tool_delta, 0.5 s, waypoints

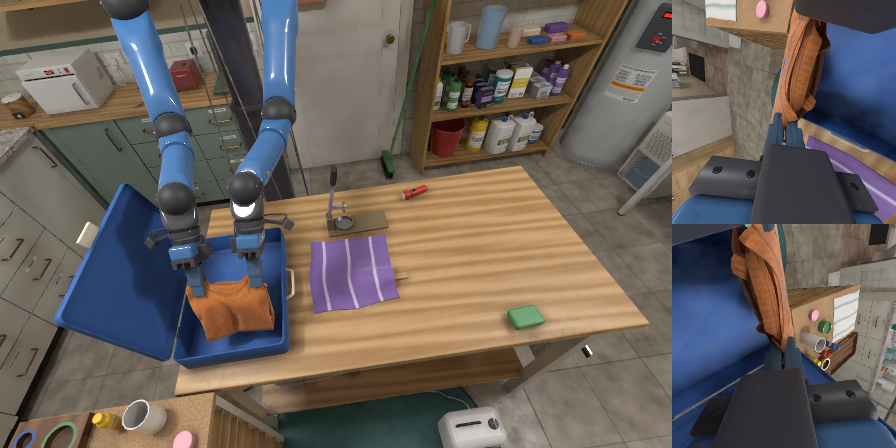R -381 634 363, 7 81 -58, 11 -58 -81, 8. L -245 634 382, -1 81 -59, -13 58 80, 7. Base. Camera 837, -6 75 65, 100 8 0

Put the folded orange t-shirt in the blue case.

R501479532500500500496 L495521531499499499499 B500500500
